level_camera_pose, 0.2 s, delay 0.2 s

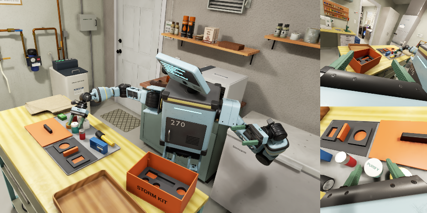R -512 853 1291, -20 72 -67, -96 0 29, 71. L 442 586 905, -98 8 -16, -16 -4 99, 110. Base. Camera 1890, 4 45 89, 100 -9 0
R372713573480572433404500529071 L611647476402508484484496599110 B500500500

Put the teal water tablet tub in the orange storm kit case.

R372713573480572433404500529042
